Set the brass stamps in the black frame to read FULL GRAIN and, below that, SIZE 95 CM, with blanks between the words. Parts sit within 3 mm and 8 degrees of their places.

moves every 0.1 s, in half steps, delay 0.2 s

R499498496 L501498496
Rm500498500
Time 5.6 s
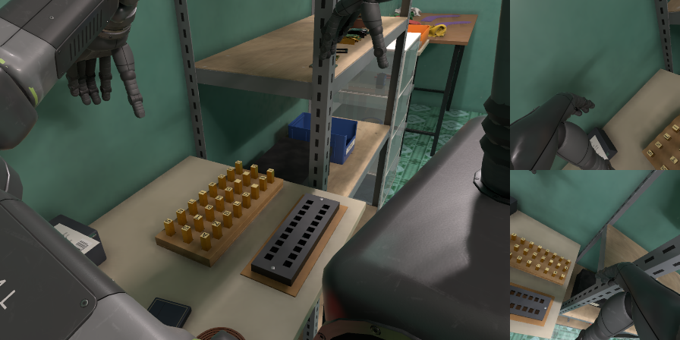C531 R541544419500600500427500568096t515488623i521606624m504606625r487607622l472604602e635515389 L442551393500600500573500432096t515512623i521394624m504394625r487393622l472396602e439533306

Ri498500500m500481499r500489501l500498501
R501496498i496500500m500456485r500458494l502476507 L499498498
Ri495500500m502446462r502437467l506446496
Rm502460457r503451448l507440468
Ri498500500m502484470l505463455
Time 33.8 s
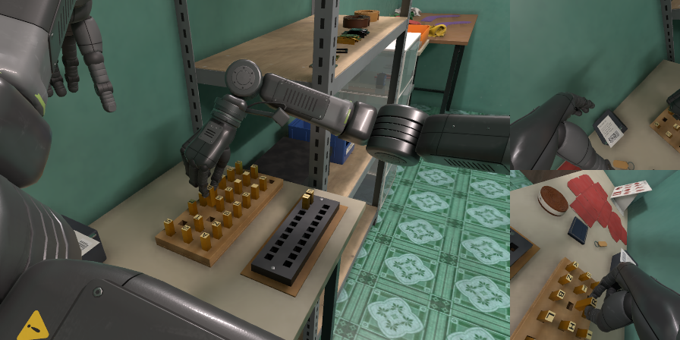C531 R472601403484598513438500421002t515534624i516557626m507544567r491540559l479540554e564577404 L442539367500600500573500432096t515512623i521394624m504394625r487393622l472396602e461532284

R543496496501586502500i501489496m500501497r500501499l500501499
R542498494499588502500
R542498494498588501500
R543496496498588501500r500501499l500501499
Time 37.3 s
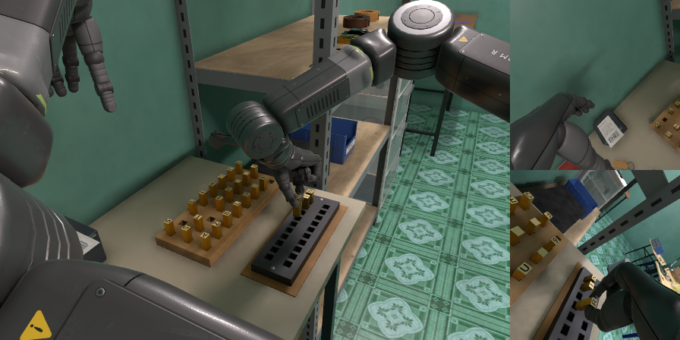C531 R516609402519598491552497585002t515533624i516556626m507545563r490543556l478542551e565535405 L442539368500600500573500432096t515512623i521394624m504394625r487393622l472396602e461533284

R506502498507496502500
R504504499
R502504499502500501500
R502510499
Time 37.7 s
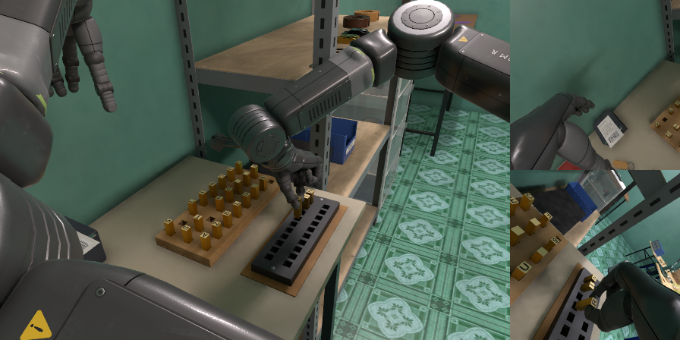C531 R517609402519598494550495586002t515533624i516556626m507545563r490543556l478542551e564535405 L442539368500600500573500432096t515512623i521394624m504394625r487393622l472396602e461533284

R502514499
R502510499
R502502499
hold
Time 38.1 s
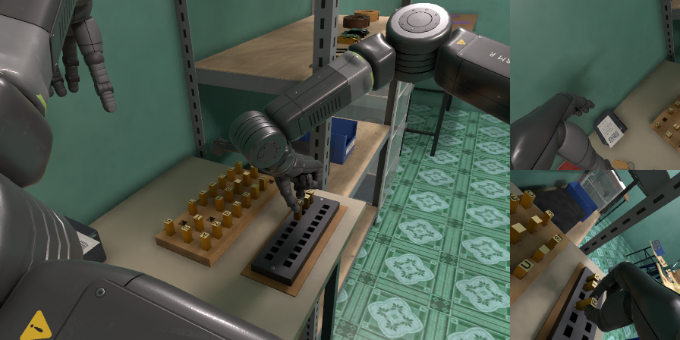C531 R517612402519598495551495586002t515533624i516556626m507545563r490543556l478542551e564536405 L442539368500600500573500432096t515512623i521394624m504394625r487393622l472396602e461533284

hold
R502506499
R502514499
R502514499
R502508499t501509498i501492497
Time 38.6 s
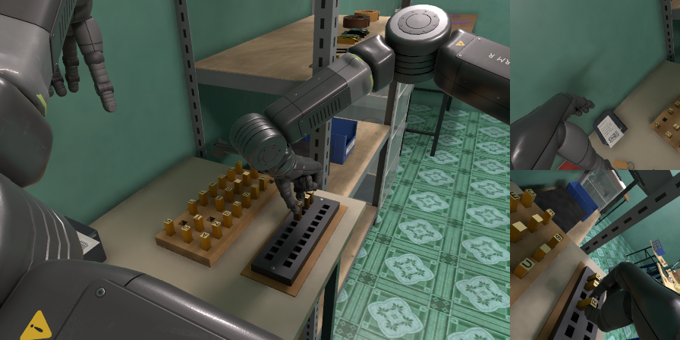C531 R517613402518598495551495586002t515533624i516556626m507545563r490543556l478542551e564537405 L443539368500600500573500432096t515512623i521394624m504394625r487393622l472396602e461533284

Rt500503499i500497499
R502498499t500499500i500501500
R502494499i500501500
R502490499t500498500i500502500
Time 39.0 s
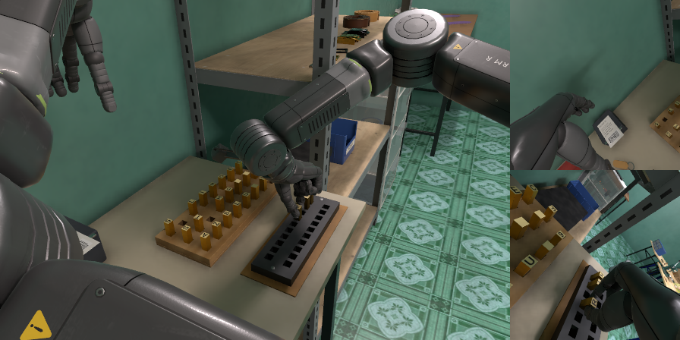C531 R517615402518598495551495586003t515533624i516557626m507545563r490543556l478542551e563538405 L442539368500600500573500432096t515512623i521394624m504394625r487393622l472396602e461533284

R502476499t500498500i500502500
R501460498500498500500t500496500i499506500m500500502r500499501l500499501
R496458495500486500500t500497500r500499502
R488468493501472502500t500499500m500499507r500498506l501498505
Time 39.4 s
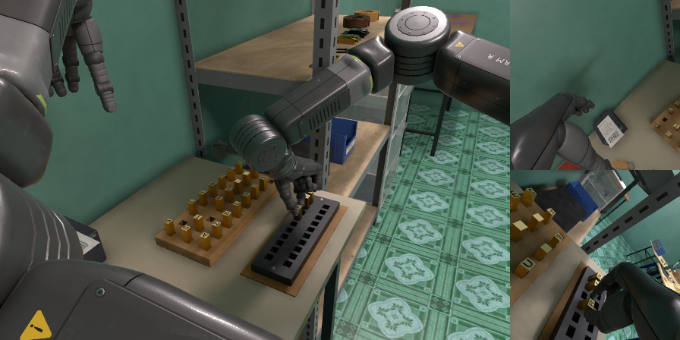C531 R517613402518598495551495586007t515531624i516559626m507545563r490543556l478542551e564537405 L442539368500600500573500432096t515512623i521394624m504394625r487393622l472396602e461533284

R478482488501454502500t500501500m500497506r500499504l501499504e500478492
R470490484501438504500m500499506r500497504l501498504e505480496
R463496480500422506500m499500505r500498503l501499503e511480501 Le501498498
R460500478498416507500r500499503e519486507
